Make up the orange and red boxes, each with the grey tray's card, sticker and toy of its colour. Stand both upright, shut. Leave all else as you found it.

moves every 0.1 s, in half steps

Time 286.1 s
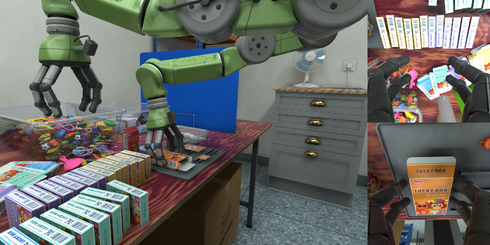C512 R490561411519597489552499585066t518459646i518541646m482541646r482459647e553479419 L441518369500600500448500415064t519540647i518460647m482460647r482540646e514473349

Rt500505500i500495500m500495500r500505500
Rt500501500i500498500r500502500
Rt500504500i500495500m500495500r500505500
hold
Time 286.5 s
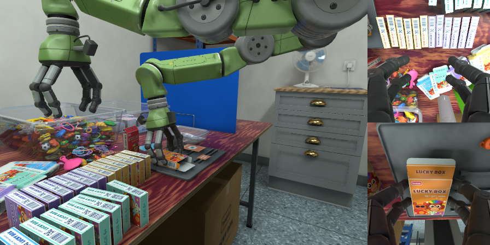C512 R490561411519598489552499585060t518462647i518538646m482537646r482462647e553479419 L441518369500600500448500415064t519540647i518460647m482460647r482540646e514473349

Ri500494500m500495500r500506500
hold
hold
Rr500505499
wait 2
R504500500
R504502500
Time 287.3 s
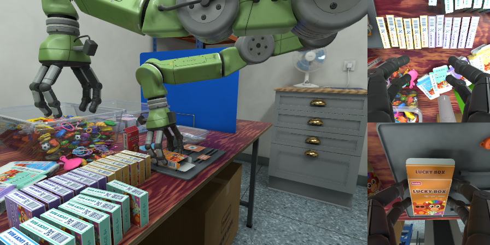C512 R490561411519598489552499585059t518462647i518537647m482537647r482462646e553479419 L441518369500600500448500415064t519540647i518460647m482460647r482540646e514473349

R502502498
hold
R502502498
R502502498
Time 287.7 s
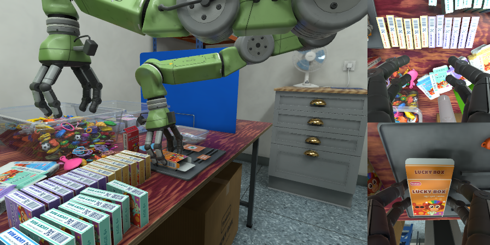C512 R490561410519598489552500585059t518463647i518538647m482537647r482462646e553479419 L441518369500600500448500415064t519540647i518460647m482460647r482540646e514473349

hold
hold
hold
R504496500
R504490500
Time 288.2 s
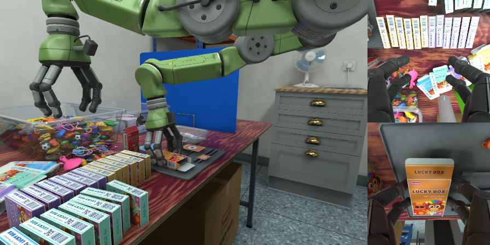C512 R490561410519598489552499585059t518463647i518538647m482537647r482462646e553479419 L441518369500600500448500415064t519540647i518460647m482460647r482540646e514473349

R502482500i500494499
R502474500
R504472500
R504476500
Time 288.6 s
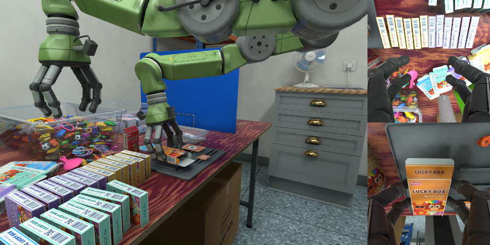C512 R490557410519598489552500585059t518463647i518538647m482537647r482462646e554478419 L441518369500600500448500415064t519540647i518460647m482460647r482540646e514473349

hold
R502494500
hold
hold
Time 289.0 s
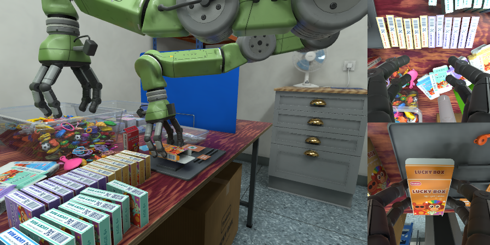C512 R490555410519598489552499585059t518463647i518538647m482537647r482462646e554478419 L441518369500600500448500415064t519540647i518460647m482460647r482540646e514473349

R502510502
R504522502
R504526500
R502522500500500500500
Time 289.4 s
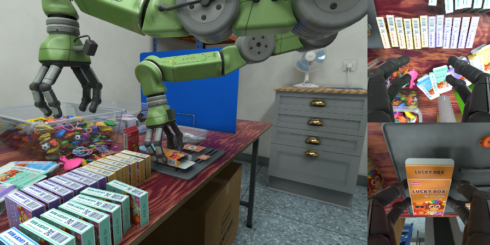C512 R490560410519597489552499585059t518463647i518538647m482537647r482462646e553479419 L441518369500600500448500415064t519540647i518460647m482460647r482540646e514473349

R502514500
R504508500
R502504500
R502502500
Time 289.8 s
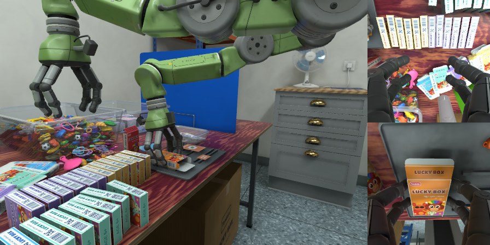C512 R490561410520597489552499585059t518463647i518538647m482537647r482462646e552479419 L441518369500600500448500415064t519540647i518460647m482460647r482540646e514473349

R502502498
hold
hold
Rr500505500
hold
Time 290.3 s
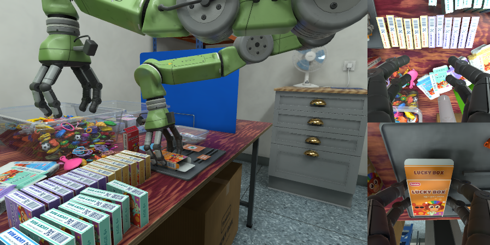C512 R490561410519597489552499585059t518463647i518538646m482537647r482462646e552479419 L441518369500600500448500415064t519540647i518460647m482460647r482540646e514473349

hold
Lt500502500i500498500m500498500r500502500
R502502498
R502496498
R504488500
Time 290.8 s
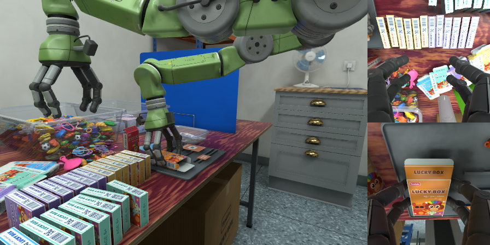C512 R490561409520597489552499585059t518463647i518538646m482537647r482462647e552479419 L441519369500600500448500415067t519541647i518459647m482459647r482541646e514473349

R502472504 L508500506
R500450512498500500500 L520504516500500502500
R497434524498500498500e496480514 L535512535502500504500
R495420540498500496500e490472520 L551520553502500504500
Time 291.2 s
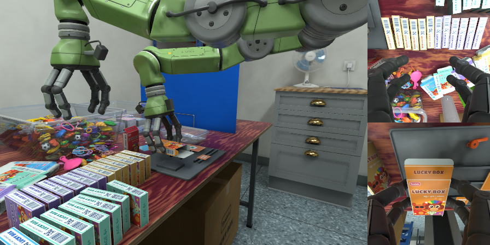C512 R489550413520597488552500585059t518463647i518538646m482537647r482462647e553477420 L446521374498600501448500415067t519542647i518458647m482459647r482541646e517475350

R491414556494498496500 L562528568502500504500
R486416572488498496500e473452543 L568530574502500504500
R486426580482496496500e467452555 L572534576504500504500
R486436586476494497500e462454563 L570532576504500506500e528518507
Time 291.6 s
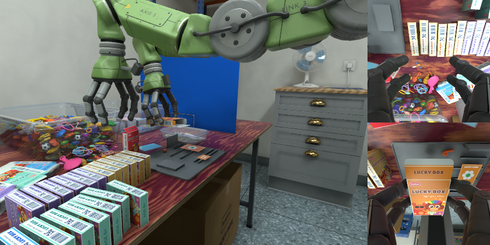C512 R486534428523595479550507586059t518463647i518538646m482537647r482462647e549468428 L460528390495600503448500415067t519542647i518458647m482459647r482541646e528482353

R488450576478494497500 L572528570508500510500
R493466556482496498500 L577522558512500518500
R497480532490498500500 L581516542517500526500
R502490512 L581508528523500535500
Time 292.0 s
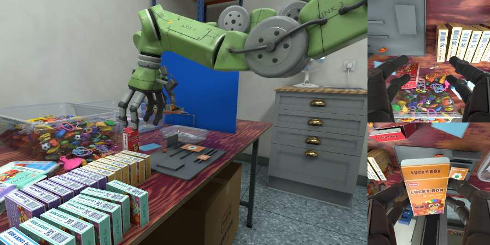C512 R484527438525592469548516586058t518463647i518537646m482536647r482462647e543459439 L475532402479597512448499414067t519542647i518458647m482459647r482541646e545489350

R504496500e496514504 L584504518527500543500e614558421
L584502514529502547500
Re496510502 L580502514529502547500
L574500518527502547500
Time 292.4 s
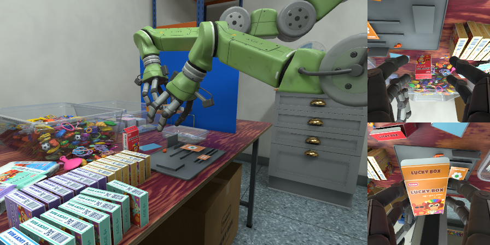C512 R484527438525592469548516586058t518463647i518537646m482536647r482462647e543461439 L491532405449581530448499415067t519542647i518458647m482459647r482541646e568498330

L565500524525502549500
L555498533523504551500
L547498541521504553500
L541496547519506552500
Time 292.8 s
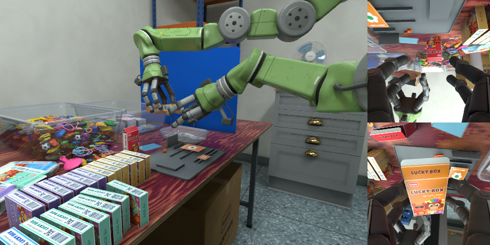C512 R484527438524592469548516586058t518463647i518537646m482536647r482462647e543461439 L501530413425551542447493415067t519542647i518458647m482459647r482541646e570501313

L537496549517506550500
L533496547515506548500
L529494539513504542500
L521494529509504532500
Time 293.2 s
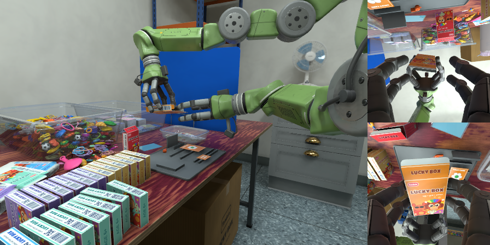C512 R484527438524592469548516586058t518463647i518537646m482536647r482462647e543461439 L507528422415521549448484416067t519542647i518458647m482459647r482541646e563506314

L514496516506502518500
hold
L502500500500500502500
hold
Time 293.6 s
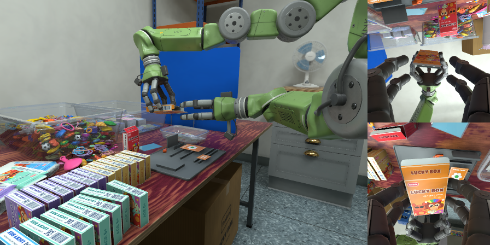C512 R484527438524592469548516586058t518463647i518537646m482536647r482462647e543461439 L508528423414515549448483416067t519542647i518458647m482459647r482541646e562507316

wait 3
L500500498
hold
hold
L502498500
hold
Lt500503500i500497500m500497500r500503500
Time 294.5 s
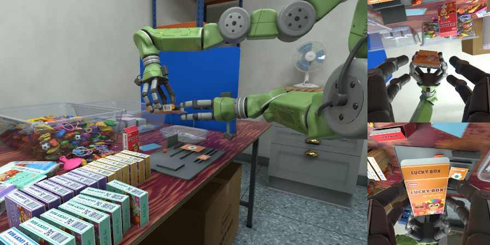C512 R484527438524592469548516586058t518463647i518537646m482536647r482462647e543461439 L508528423414515549448482416067t519542647i518458647m482459647r482541646e563507316

L502502504494496504500t500505500i500495500m500494500r500506500
L500506510488494508500i500495500
L490506512490494506500
L482506512
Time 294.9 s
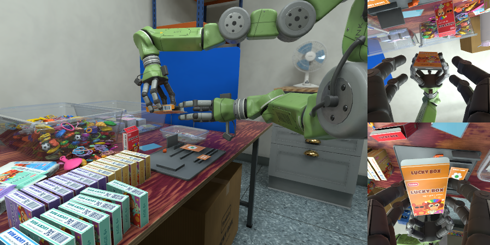C512 R484527438524592469548516586058t518463647i518537646m482536647r482462647e543461439 L507529425412515546452476416076t519546647i518454647m482453647r482547646e563508320

L474506513500500502500
L472504515
L472504515
L472504515
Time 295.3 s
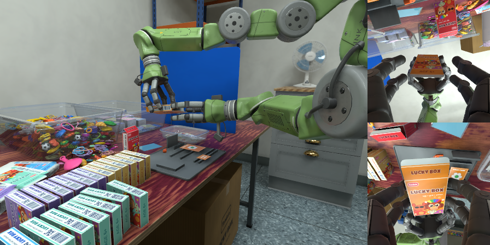C512 R484527438524592469548516586058t518463647i518537646m482536647r482462647e543461439 L501531428412514546452475416077t519546647i518453647m482453647r482547646e564509324

L478502513
L484502510
L492500506
L496500502
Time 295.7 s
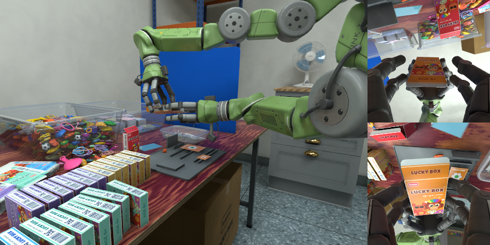C512 R484527438524592469548516586058t518463647i518537646m482536647r482462647e543461439 L496531430412514546452476416077t519546647i518453647m482453647r482547646e564510326

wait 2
L502498500
hold
Lt500497500i500503500m500503500r500497500
Lt500492500i500508500m500509500r500491500
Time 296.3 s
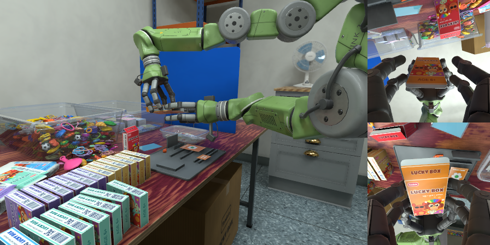C512 R484527438524592469548516586058t518463647i518537646m482536647r482462647e543461439 L496531430412514546452476416074t519545647i518454647m482454647r482546646e564510327

Lt500499500i500502500m500502500r500497500
Lt500495500i500508500m500508500r500492500
Li500504500m500503500r500497500
Lt500496500i500505500m500505500r500495500
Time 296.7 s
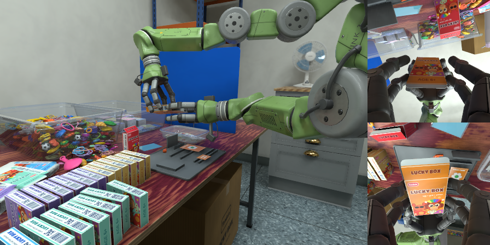C512 R484527438524592469548516586058t518463647i518537646m482536647r482462647e543461439 L496531430412514546452476416062t519539647i518461647m482461647r482539646e564510327

Lt500499500i500501500m500501500r500499500
Lt500496499i500506499m500506499r500494499
Lt500494499i500509499m500510499r500490499
hold
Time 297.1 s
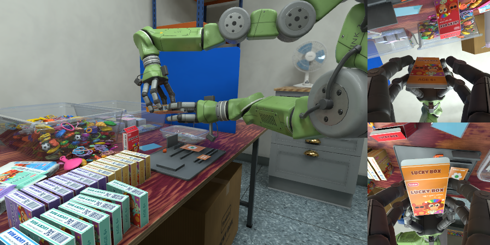C512 R484527438524592469548516586058t518463647i518537646m482536647r482462647e543461439 L496531430412514546452476416051t519534646i518468646m482463646r482537646e564510327

Lt500496499i500507499m500510499r500490499
Lt500502501i500495501m500502501r500498501
Li500494501m500502500r500498500
Lr500497500
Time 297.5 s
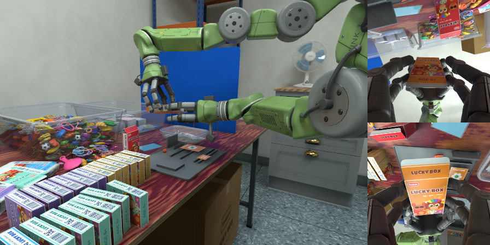C512 R484527438524592469548516586058t518463647i518537646m482536647r482462647e543461439 L496531430412514546452476416053t519535647i518466647m482462647r482538647e564510327

Lm500504500
Lr500496500
hold
Lm500505500r500495500
Lm500505499
Lm500506499r500494499
hold
Lm500506499
Lr500493499
Lt500499500i500501500m500504500r500496500
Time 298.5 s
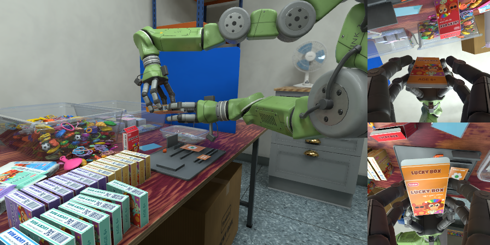C512 R484527438524592469548516586058t518463647i518537646m482536647r482462647e543461439 L496531430412514546452476416055t519536647i518465647m482463647r482537647e564510327

Lt500495499i500507499m500508499r500492499
Lt500491498i500512498m500513498r500487498
Lt500489498i500515497m500517497r500483497
Lt500503501i500496501m500504500r500496500
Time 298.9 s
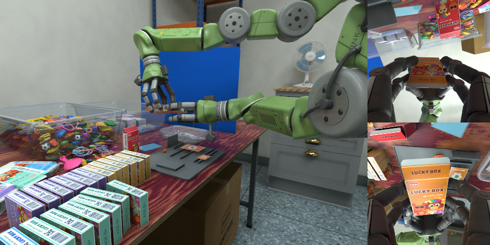C512 R484527438524592469548516586058t518463647i518537646m482536647r482462647e543461439 L496531430412514546452476416033t519526645i518477645m482463647r482537647e564510327

L502498500502500496500r500496500
L502498500504500494500m500504500r500495500
L502496498506502494500m500506499
L502496498506502494500i500498500r500494499
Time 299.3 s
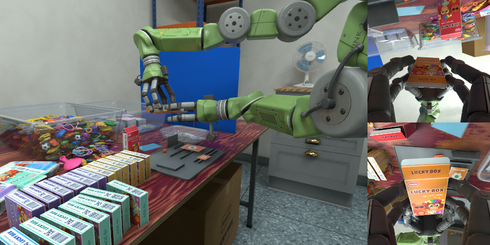C512 R484527438524592469548516586058t518463647i518537646m482536647r482462647e543461439 L496531430413516547451480415051t519534647i518467647m482462647r482537647e564509326

L500496498506502492500m500507499r500493499
R502498500500498500500 L500496500506500494500m500508499
L502498500504500496500m500509499r500493499
L502498500502502496500
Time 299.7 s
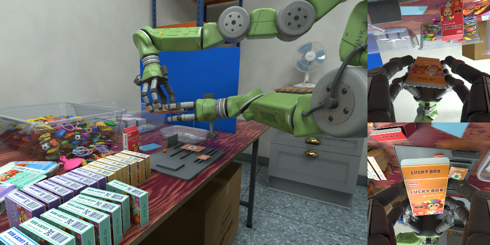C512 R484527438525592469548516586058t518463647i518537646m482536647r482462647e543460439 L496531430414518548449485415052t519534647i518466647m482462647r482536647e565509325

R504500500 Lm500510499
L502498498m500511499r500492500
hold
Lm500512498r500492499
Lt500503500i500497500m500509498r500495499
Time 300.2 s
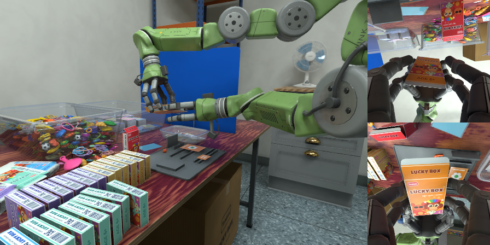C512 R484527438525592469548516586058t518463647i518537646m482536647r482462647e543460439 L496531430415519548449486415052t519534647i518466647m482463647r482535647e565509325

Lt500508500i500492500m500504499r500501500
Lm500503499r500502500
Lm500502499r500503500
Lm500502499r500503500
Lm500501499r500504500
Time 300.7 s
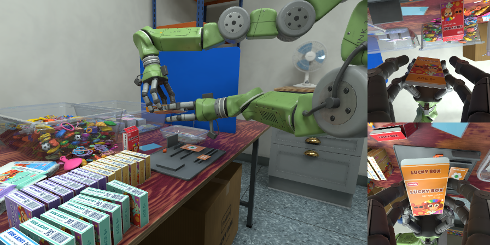C512 R484527438525592469548516586058t518463647i518537646m482536647r482462647e543461439 L496531430415519548449486415067t519542647i518459647m482462646r482538647e565509325

Lm500501500
Lm500500499
Lm500499500
L502500500498498504500r500501500
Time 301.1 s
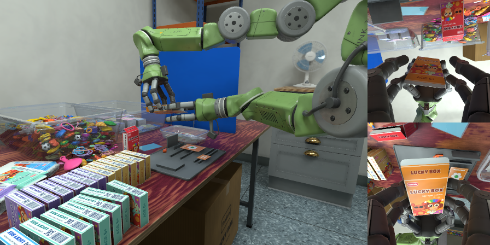C512 R484527438525592469548516586058t518463647i518537646m482536647r482462647e543461439 L496531430415519548449486415067t519542647i518459647m482460646r482541647e565509325

L502500500494498510500
L502502500492498512500m500500501
L502502502492498510500m500499501
L504500502496498506500
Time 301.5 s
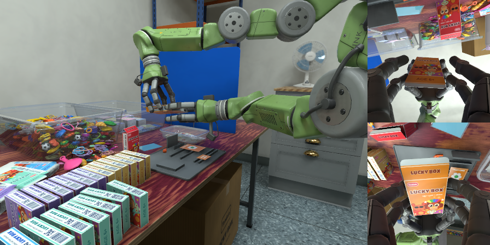C512 R484527438525592469548516586058t518463647i518537646m482536647r482462647e543461439 L496531430413515546451478415067t519542647i518459647m482459647r482542647e564509326

Lm500499500
hold
hold
L500500498498500502500t500495500i500505500m500505500r500495500
L500502498496500502500
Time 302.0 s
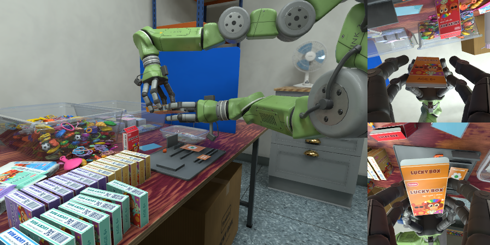C512 R484527438525592469548516586058t518463647i518537646m482536647r482462647e543461439 L496531430412515546452476416066t519541647i518459647m482459647r482541647e564510327

L502500500496500502500t500495500i500505500m500505500r500495500
L502498500t500499500i500502500m500502500r500498500
Lt500496499i500506499m500507499r500493499
Lt500493498i500511498m500512498r500488498
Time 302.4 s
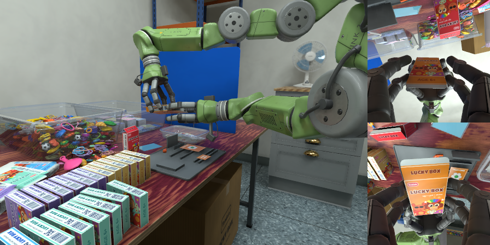C512 R484527438525592469548516586058t518463647i518537646m482536647r482462647e543461439 L496531430412515545452475416056t519536647i518464647m482462647r482538647e564509327

Lt500492499i500512498m500514498r500486498
Lt500495499r500487498
Lt500504501i500494501m500503500r500497500
Li500491502m500504500
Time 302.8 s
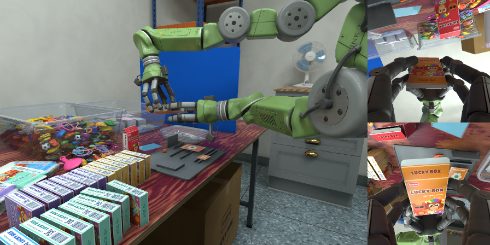C512 R484527438525592469548516586058t518463647i518537646m482536647r482462647e543461439 L496531430412515545452475416040t519530646i518474645m482463647r482537647e564509327

hold
Lm500506500r500496500
Lr500495500
Lm500507500
Ri500496500r500504500 Lm500507499r500494499
Ri500497500m500498500 Lm500508499r500493499
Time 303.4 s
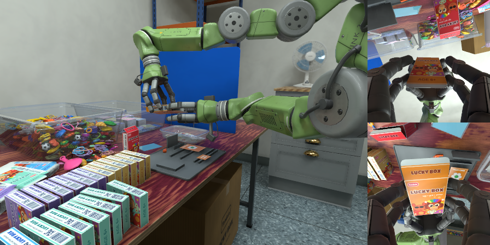C512 R484527438525592469548516586058t518463647i518537646m482536647r482462647e543461439 L496531430412515545452475416053t519535647i518466647m482463647r482537647e564509327

Rt500501500i500498500m500499500r500503500
Lm500509499r500492499
Ri500498500m500499500r500502500
Lr500491499
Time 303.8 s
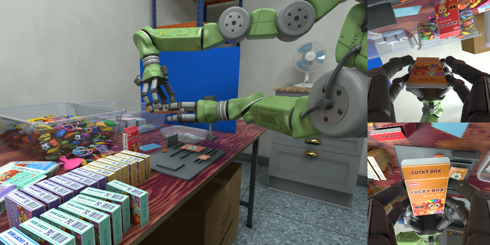C512 R484527438525592469548516586059t518462647i518537647m482537647r482462647e543461439 L496531430412515545452475416053t519535647i518466647m482463647r482537647e564509327

Rt500501500i500499500 Lm500510498
R504498500498500502500m500500499 Lr500490498
R504498500496502504500 Lm500511498
R504500500494502506500 Lr500489498
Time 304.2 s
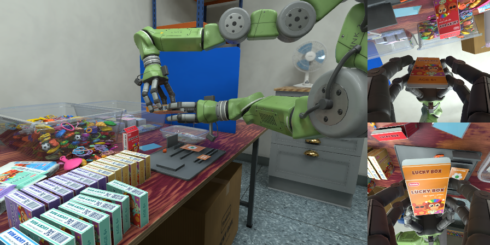C512 R484527438523592468548518586059t518462647i518538647m482537646r482462647e544461439 L496531430412515545452474416053t519535647i518466647m482463647r482537647e564509327

R504500500494500506500m500499500 Lm500512498
R504500500496500506500r500501500 Lr500489498
R504500500496502504500
R504500500496502504500 Lm500513498r500488498
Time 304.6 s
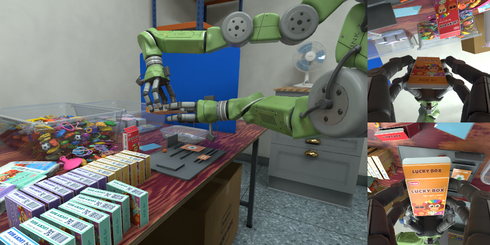C512 R484527438520591464548523585060t518462647i518538647m482538646r482462647e546464440 L496531430412515545452474416053t519535647i518466647m482463647r482536647e564509327

R502498500496500502500
Lm500514498
R502498500 Lr500487498
R504500500500500502500 Lm500515498
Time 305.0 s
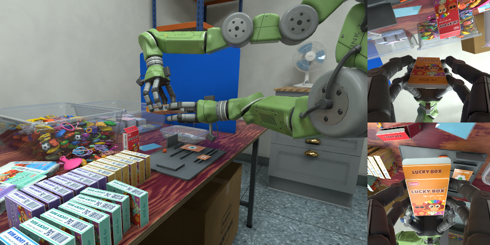C512 R484527438519591463548525584060t518462647i518538647m482538646r482461647e546464440 L496531430412515545452474416053t519535647i518466647m482463647r482536647e564509327

hold
Lr500486498
Rt500502499i500496499m500497500r500505499 Lm500516498
R502498500498498502500t500504499i500494499m500495500r500507499 Lm500516497
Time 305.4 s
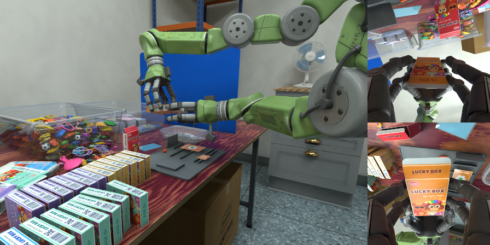C512 R484528438518591463548525584060t518462647i518537647m482537646r482461647e547465440 L496531430412515546452474416053t519535647i518466647m482463647r482536647e564509327

R502498500496498504500 Lm500517497r500485498
R502500500496498504500
R504500500496498502500
Lm500518497r500484498
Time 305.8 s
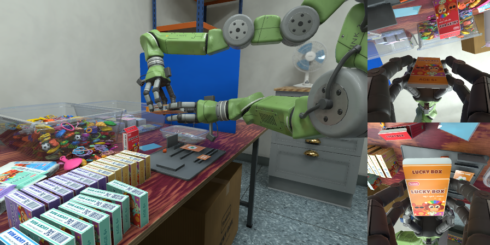C512 R484528438517590461546528584059t518462646i518537646m482536646r482462647e547465441 L496531430412515545452474416053t519535647i518466647m482463647r482536647e564509327

hold
Lm500519497
R502498500 Lm500519496r500484497
Lm500520496
Lr500483497
hold
Lm500521496
Lt500503500i500496500m500518496r500486497
Lt500507500i500492500m500513497r500491498
Lm500512497r500492498
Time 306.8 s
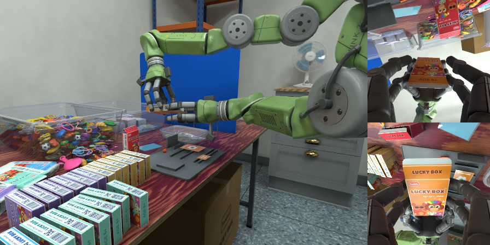C512 R484528438518590461546528584059t518462646i518537646m482536647r482462647e547465441 L496531430412515545452474416059t519537647i518463647m482463647r482536647e564509327

Lm500511498r500493499
Lm500510498r500494499
Lm500509498r500495499
Lm500508499r500496499
Lm500507499r500496499
Lm500506499r500497500
